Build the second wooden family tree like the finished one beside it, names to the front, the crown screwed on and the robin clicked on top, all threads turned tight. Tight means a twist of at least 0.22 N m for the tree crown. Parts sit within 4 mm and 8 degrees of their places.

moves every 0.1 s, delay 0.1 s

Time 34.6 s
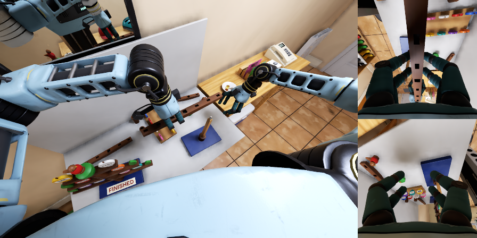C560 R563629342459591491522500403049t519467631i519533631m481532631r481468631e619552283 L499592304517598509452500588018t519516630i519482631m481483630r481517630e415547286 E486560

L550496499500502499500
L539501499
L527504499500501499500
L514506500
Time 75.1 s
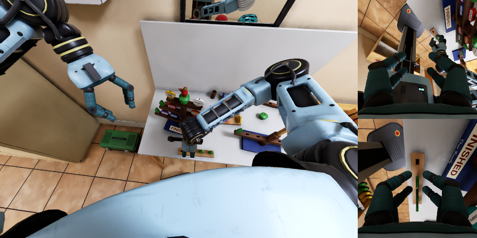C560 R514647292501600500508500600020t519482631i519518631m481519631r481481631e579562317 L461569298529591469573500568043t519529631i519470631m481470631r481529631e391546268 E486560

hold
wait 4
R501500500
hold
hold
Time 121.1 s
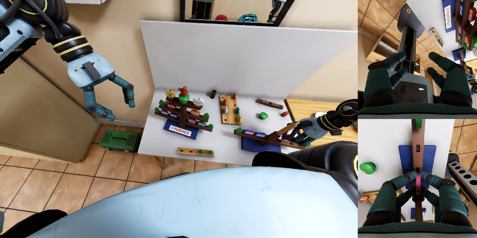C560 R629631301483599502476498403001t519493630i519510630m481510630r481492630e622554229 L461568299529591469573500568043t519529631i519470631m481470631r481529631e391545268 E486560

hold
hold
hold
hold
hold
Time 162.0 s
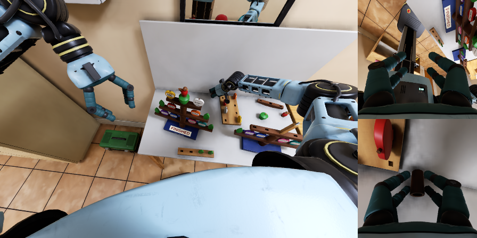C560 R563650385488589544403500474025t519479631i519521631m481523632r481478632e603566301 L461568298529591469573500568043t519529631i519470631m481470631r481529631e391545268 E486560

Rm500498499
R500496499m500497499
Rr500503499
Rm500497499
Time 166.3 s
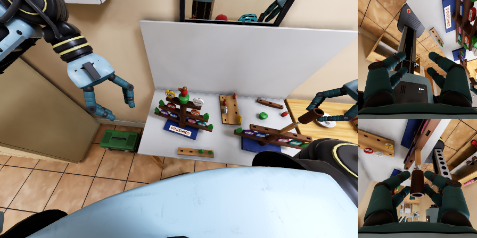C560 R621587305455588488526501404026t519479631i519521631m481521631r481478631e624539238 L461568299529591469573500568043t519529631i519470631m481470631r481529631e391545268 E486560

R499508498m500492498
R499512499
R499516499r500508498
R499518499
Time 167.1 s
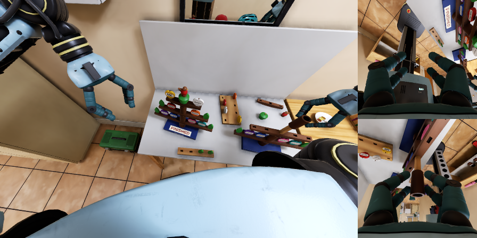C560 R621601305454588488526501404026t519479631i519521631m481522631r481479631e625540239 L461568299529591469573500568043t519529631i519470631m481470631r481529631e391545268 E486560

R499536499e502508505
R499531499m500491499
R499521499r500509498
R500512498
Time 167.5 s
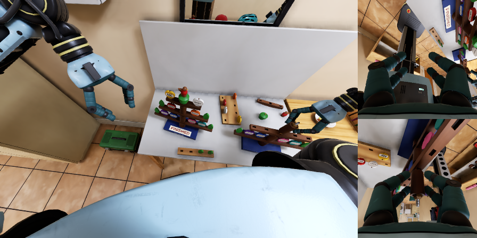C560 R621613305454588488526501404026t519479631i519521631m481521632r481479631e625542241 L461569299529591469573500568043t519529631i519470631m481470631r481529631e391545268 E486560

Rm500491498
R499501499
R499500499m500491497
hold
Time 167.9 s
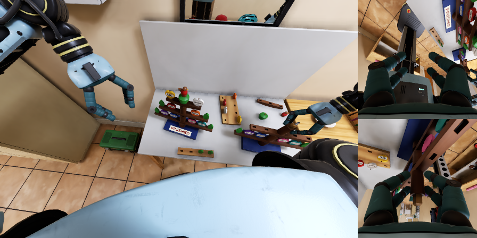C560 R621614305454588488526501404026t519479631i519521631m481521632r481479631e626543242 L461569299529591469573500568043t519529631i519470631m481470631r481529631e391545268 E486560

hold
Rt500492500i500509500m500501498r500500499
Rm500502498r500498499
Rm500503498r500497498
Rm500504499r500496499
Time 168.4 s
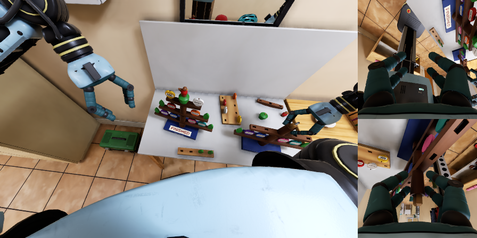C560 R621614305454588488526501404039t519472631i519528631m481523630r481477631e625543242 L461569299529591469573500568043t519529631i519470631m481470631r481529631e391545268 E486560

Rt500499500m500505500r500495500
Rm500505501r500495501
R500497499
R502494499m500502501
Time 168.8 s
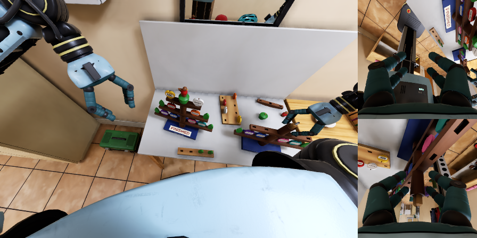C560 R621614305455588488526501404043t519471631i519530631m481528630r481472630e625542241 L461569299529591469573500568043t519529631i519470631m481470631r481529631e391545268 E486560

R505486501500499499500
R507477503501496497500
R506467505502491495500t500511500i500488499m500489500r500511500
R501460506503485493500t500507499i500489498m500491499r500510499
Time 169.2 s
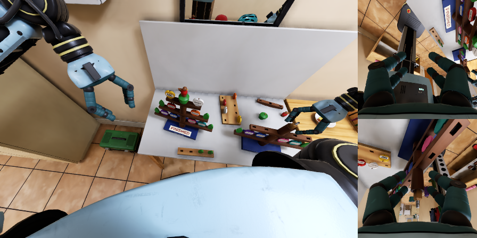C560 R623608306457589488529501404042t519471631i519530631m481529631r481471631e625541242 L461569299529591469573500568043t519529631i519470631m481470631r481529631e391545268 E486560

R489459507504478492500t500503500i500496500m500497500r500503500
R475463508505471492500t500504500i500496500m500496500r500504500
R459471507504465493500i500497501e502503512
R446481505503460495500e503507517
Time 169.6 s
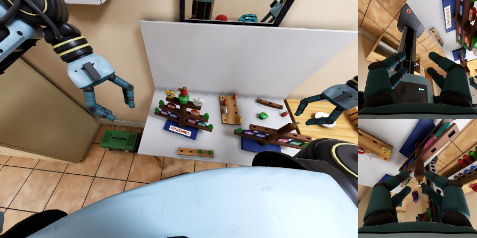C560 R619595309471594482555501417026t519479631i519521631m481521631r481479631e625540244 L461569299529591469573500568043t519529631i519470631m481470631r481529631e391545268 E486560

R437488503502458496500t500506498i500489497m500490497r500510497
R434494501502458498500t500515494i500476490m500477491r500523491
R433498497501458499500t500503499i500494498m500495499r500505499
R433503493501459500500t500495503i500508503m500507503r500493503
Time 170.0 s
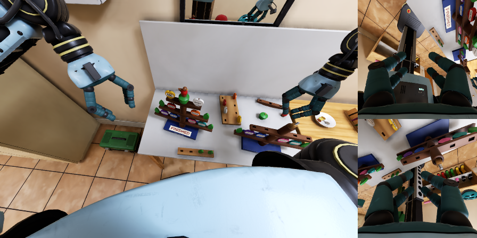C560 R597591311488596474589499455000t519490628i519506627m481507627r481493627e626543253 L461569299529591469573500568043t519529631i519470631m481470631r481529631e391545268 E486560

R433508489500459501500
R434513487499460502500t500495502
R434515485499460502500i500504501r500496501
R434516484499460502500
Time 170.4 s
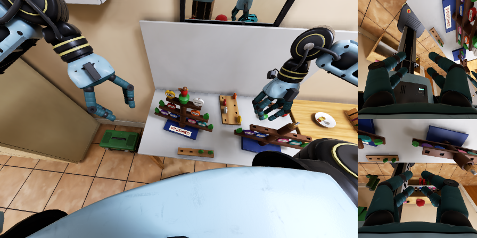C560 R574594307503596471600499505018t519482631i519517631m481517631r481483631e624547270 L461569298529591469573500568043t519529631i519470631m481470631r481529631e391545268 E486560

R435517483499460502500
R435518483499460502500e464525567
R439522483499461502500e457524563
R445528483500462503500e454525553
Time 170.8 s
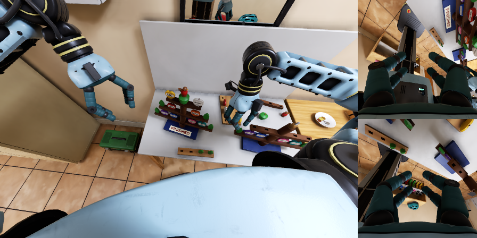C560 R551600302516595475585500552020t519482631i519518631m481518631r481482631e613556294 L461569298529591469573500568043t519529631i519470631m481470631r481529631e391545268 E486560

R454536483501465503500
R463545484501467504500
R471553484502469504500
R476559485502471504500
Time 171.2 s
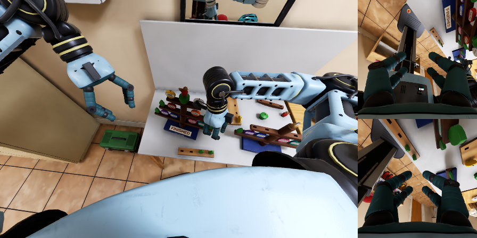C560 R537611298522596483559501581020t519482631i519518631m481518631r481482631e602563304 L461568298529591469573500568043t519529631i519470631m481470631r481529631e391545268 E486560

R480561486503473504500
R482560487502474504500
R485554488502477504500
R488546490501482503500
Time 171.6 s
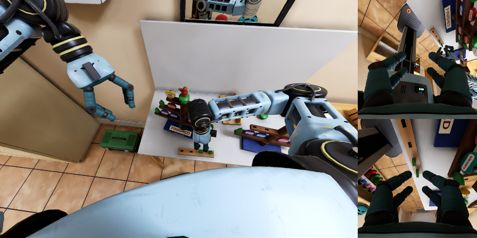C560 R529636293523597494524501597020t519482631i519518631m481518631r481482631e591576307 L461568298529591469573500568043t519529631i519470631m481470631r481529631e391545268 E486560

R493534493501488502500
R496522496501494502500
R499512497
hold
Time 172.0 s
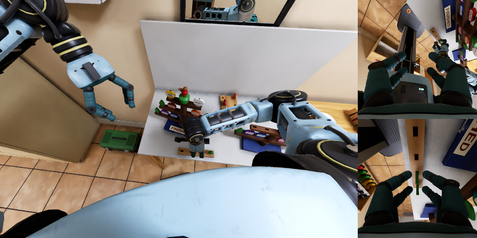C560 R526647291521598498511500599020t519482631i519518631m481518631r481482631e588580306 L461568298529591469573500568043t519529631i519470631m481470631r481529631e391545268 E486560

hold
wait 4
R501500500
hold
hold
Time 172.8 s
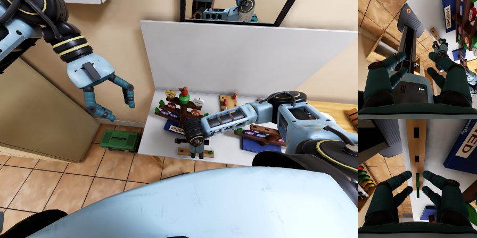C560 R526648291521598498511500599020t519482631i519518631m481518631r481482631e588580306 L461568298529591469573500568043t519529631i519470631m481470631r481529631e391545268 E486560

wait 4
R500502499
R500505499
R500510499
R501513498500499500500
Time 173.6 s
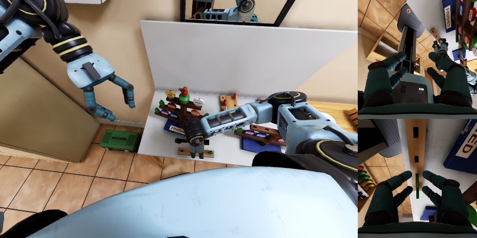C560 R526649292521598498511500599020t519482631i519518631m481518631r481482631e588581306 L461568298529591469573500568043t519529631i519470631m481470631r481529631e391545268 E486560

R501516498
R500516498
R500513499
R500509499
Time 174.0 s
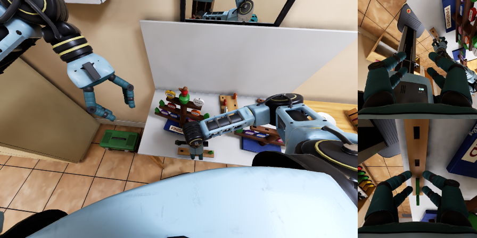C560 R526654291521598498510500600020t519482631i519518631m481518631r481482631e588582305 L461568298529591469573500568043t519529631i519470631m481470631r481529631e391545268 E486560

hold
hold
hold
Rt500506500i500495500m500495500r500505500
hold
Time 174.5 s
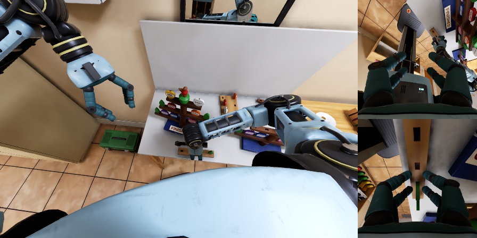C560 R526657291521598498510500600019t519482631i519518631m481518631r481482631e587583305 L461568298529591469573500568043t519529631i519470631m481470631r481529631e391545268 E486560

Rt500506500i500495500m500495500r500505500
Rt500506500i500495500m500495500r500505500
Rt500506500i500495500m500495500r500505500
Rt500506500i500495500m500495500r500505500
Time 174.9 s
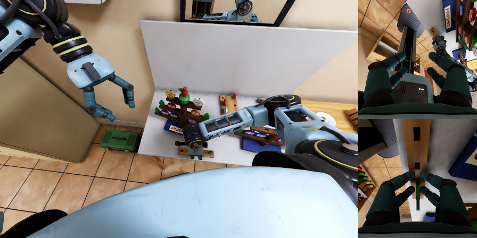C560 R526657291521598498510500600005t519490631i519512631m481512631r481488631e587583305 L461568298529591469573500568043t519529631i519470631m481470631r481529631e391545268 E486560

Rt500505500i500495500m500500499r500501500
R501496499t500501499m500498499r500502499
R501493499t500507496i500490495m500488495r500512495
R500487499t500509495i500486493m500484494r500516493
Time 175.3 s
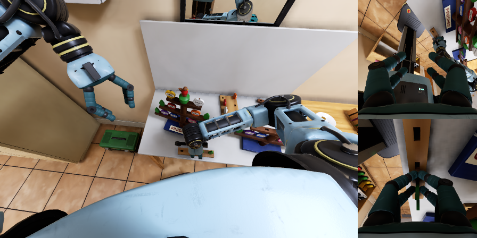C560 R526656291521598498510500600000t519494632i519508632m481511631r481489632e587583305 L461568298529591469573500568043t519529631i519470631m481470631r481529631e391545268 E486560

R500483499t500510495i500485492m500483492r500517492
R500483499t500503498i500495497m500493497r500507497
R500487499t500501499i500498498m500495498r500505498
R500492500
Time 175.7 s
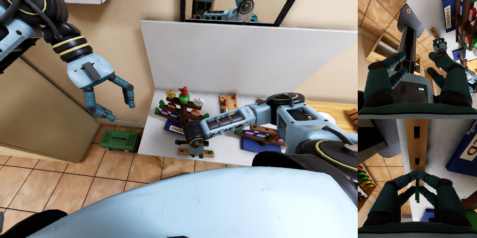C560 R526650291520598498510500600000t519495630i519507631m481510631r481490631e588581306 L461568298529591469573500568043t519529631i519470631m481470631r481529631e391545268 E486560

hold
Ri500497499
hold
hold
R503494500499500500500
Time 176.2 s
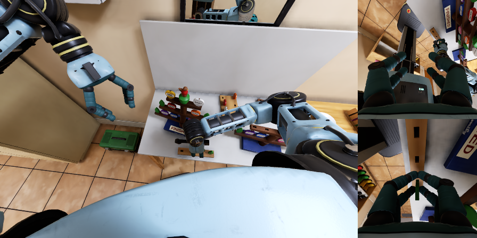C560 R526649291521598498510500600000t519495630i519508630m481510631r481490631e588580306 L461568298529591469573500568043t519529631i519470631m481470631r481529631e391545268 E486560

R506487501498500499500
R511476503497500499500
R516466505495500498500
R521455507493500498500
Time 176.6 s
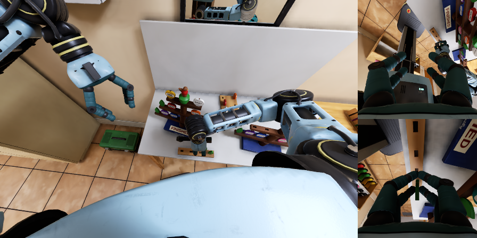C560 R530642292522597494510503599000t519495630i519508630m481510631r481490631e592576306 L461568298529591469573500568043t519529631i519470631m481470631r481529631e391545268 E486560

R525447509491500497500
R528445511491500497500
R531447512491501497500
R536455515493503497500
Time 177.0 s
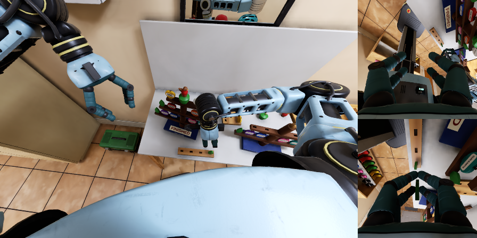C560 R539622296524596484510513599000t519495630i519508630m481510631r481490631e602565303 L461568298529591469573500568043t519529631i519470631m481470631r481529631e391545268 E486560

R542463517495505498500
R550473519497507499500
R556481519500508500500
R560487518504508500500
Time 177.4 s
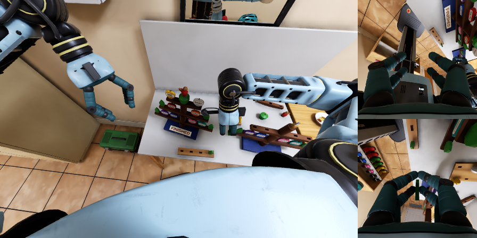C560 R554612302523595479517518597000t519495630i519508630m481510631r481490631e612558294 L461568298529590469573500568043t519529631i519470631m481470631r481529631e391545268 E486560

R561491516507506501500
R558495514509505502500
R552499513510503502500
R540502512510502501500
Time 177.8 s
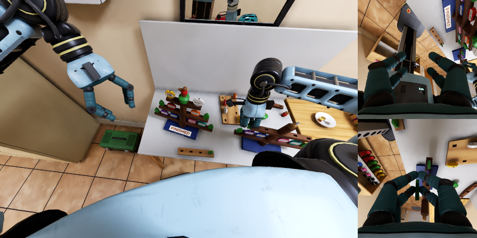C560 R574610308519597485524511597000t519495630i519508630m481510631r481490631e623549273 L461568298529591469573500568043t519529631i519470631m481470631r481529631e391545268 E486560

R527505510509501500500
R515506506
R506506502503500499500
R502504500
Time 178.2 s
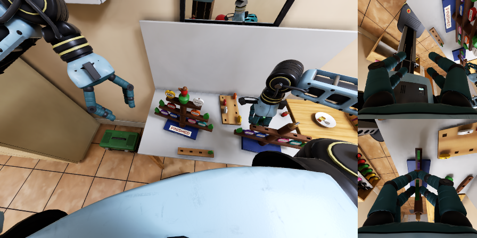C560 R584612312518598493525502597000t519495630i519508630m481510631r481490631e626545261 L461568299529591469573500568043t519529631i519470631m481470631r481529631e391545268 E486560

R500502499
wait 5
R499499498
hold
Rt500503500i500496499
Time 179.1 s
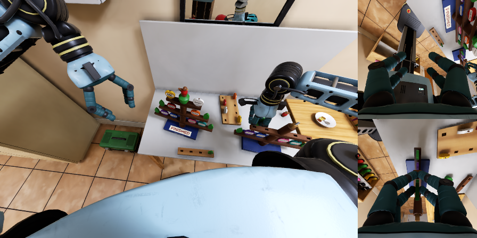C560 R584612312519598494525501597000t519495630i519508630m481510631r481490631e626545261 L461568298529591469573500568043t519529631i519470631m481470631r481529631e391545268 E486560

R499499499
hold
Rt500502499i500496498
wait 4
R500502499
R500505499
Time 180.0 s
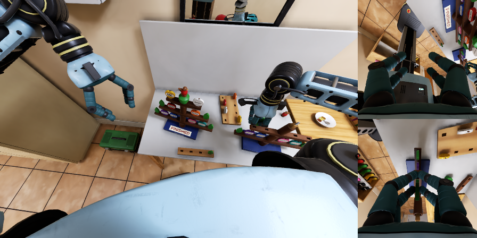C560 R584612312519598494525501597000t519495631i519508631m481510631r481490631e626545261 L461568298529591469573500568043t519529631i519470631m481470631r481529631e391545268 E486560

R499509498
R499511498
R499511498
R500510499
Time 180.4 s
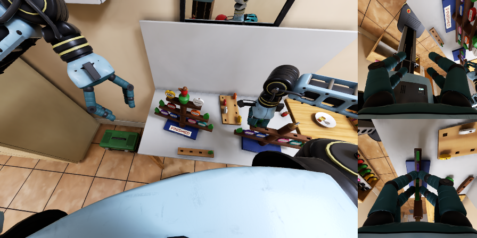C560 R584615312519598494525501597000t519495631i519508631m481510631r481490631e626545262 L461568298529591469573500568043t519529631i519470631m481470631r481529631e391545268 E486560

R500507499
R499505499t500501499i500497499
hold
hold
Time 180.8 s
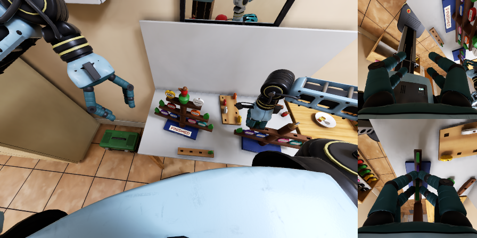C560 R584619312519598494525501597000t519495631i519508631m481510631r481490631e626545263 L461568298529591469573500568043t519529631i519470631m481470631r481529631e391545268 E486560

Rt500502499
hold
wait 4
R500501499
hold
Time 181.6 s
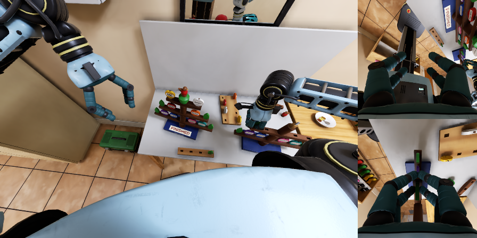C560 R584619312519598494525501597000t519495630i519508631m481510631r481490631e626545263 L461568298529591469573500568043t519529631i519470631m481470631r481529631e391545268 E486560

Rt500498500i500500499m500498499r500503499
Rt500492500i500506500m500503499r500497499
Rt500489501i500509501m500507500r500493500
Rt500491501m500507500r500493500
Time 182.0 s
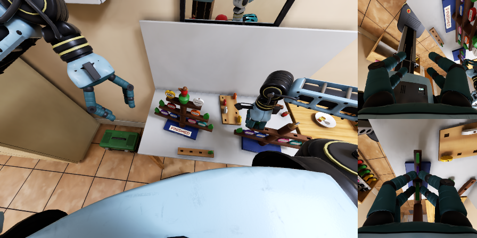C560 R584619312519598494525501597008t519488631i519512631m481513631r481487631e626545263 L461568298529591469573500568043t519529631i519470631m481470631r481529631e391545268 E486560

Ri500505500
Rt500498500m500502500
hold
Ri500501500
R499496498
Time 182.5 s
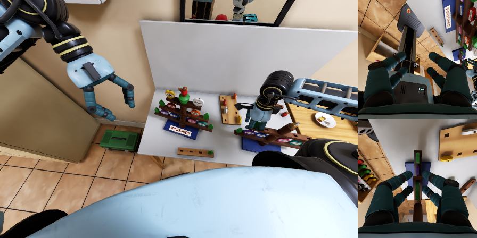C560 R584619312519598494525501597018t519483631i519517631m481518631r481482631e626545263 L461568298529591469573500568043t519529631i519470631m481470631r481529631e391545268 E486560

R499491498
R499483499e501503497
R498477500500500501500t500499500
R492475500499501504500
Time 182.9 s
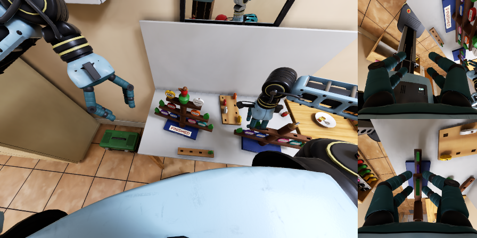C560 R584616312518598494525501597018t519483631i519517631m481517631r481482631e626546262 L461568298529591469573500568043t519529631i519470631m481470631r481529631e391545268 E486560

R484476500498502508500
R473484499496504512500
R464494496493505513500
R457506489490505510500
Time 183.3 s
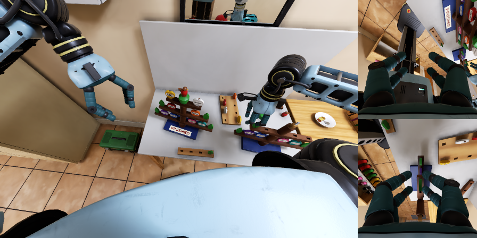C560 R575608312506599489528509595019t519482631i519517631m481517631r481482631e626547264 L461569299529591469573500568043t519529631i519470631m481470631r481529631e391545268 E486560

R453515482488505505500m500501500
R452521473487504497500
R453524467488502489500
R456525464491499482500
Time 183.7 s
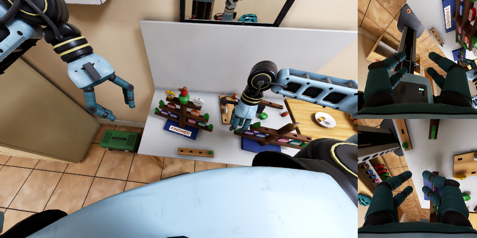C560 R558615304506596474534523591019t519482631i519517631m481518631r481482631e621553280 L461569298529591469573500568043t519529631i519470631m481470631r481529631e391545268 E486560

R459527464494497479500e455533565
R467531468499493479500
R476536474504489480500
R487541481508484484500e454530532
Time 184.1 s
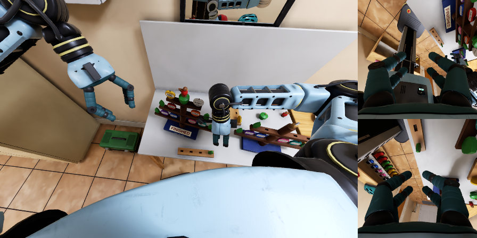C560 R548625293530591471533519592019t519482631i519517631m481518631r481482631e608562298 L461569298529591469573500568043t519529631i519470631m481470631r481529631e391545268 E486560

R495543487511482488500e461520524
R501540492511483493500
R503533496509487496500
R503523498505492498500
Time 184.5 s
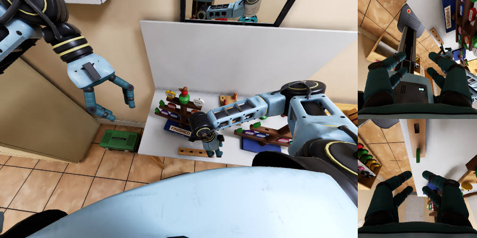C560 R546641289549587492513502599019t519482631i519517631m481518631r481482631e592572308 L461569298529591469573500568043t519529631i519470631m481470631r481529631e391545268 E486560

R502514499
hold
R500502499
hold
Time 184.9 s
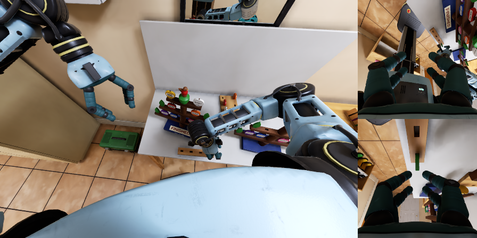C560 R547645289550587495510500599019t519482631i519517631m481518631r481482631e590574308 L461569298529591469573500568043t519529631i519470631m481470631r481529631e391545268 E486560

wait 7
R501500499
hold
hold
hold
hold
hold
hold
R500502499
R500505499
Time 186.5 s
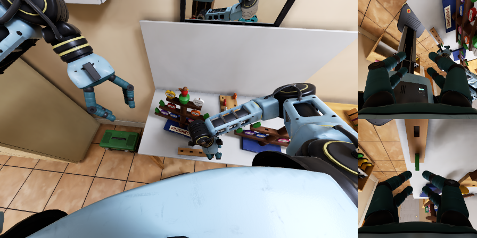C560 R547645289550587495510500599019t519482631i519517631m481518631r481482631e590574308 L461569298529591469573500568043t519529631i519470631m481470631r481529631e391545268 E486560

R500509499
R501513499
R501516499
R501516499
